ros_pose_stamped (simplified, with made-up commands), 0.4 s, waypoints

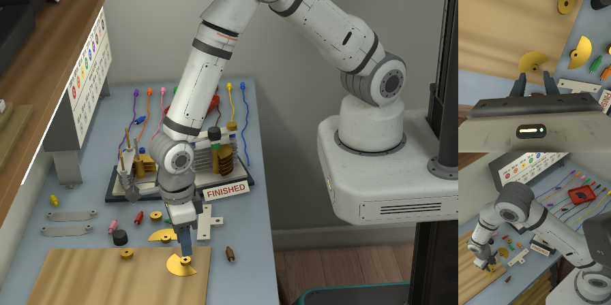R 493 244 61, -1 -1 -100, 24 -97 0, 36. Base. Camera 374 1312 924, 1 -85 -52, -100 3 -6
pose: {position: {x: 0.4933, y: 0.2445, z: 0.0614}, orientation: {x: 0.992, y: 0.122, z: -0.003, w: 0.003}}
gripper: {position: 0.0359}
base: {forward: 0.0000, left: 0.0000, turn_left: 0.000}

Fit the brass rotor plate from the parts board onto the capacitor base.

pose: {position: {x: 0.4941, y: 0.2483, z: 0.0539}, orientation: {x: 0.992, y: 0.129, z: -0.003, w: 0.000}}
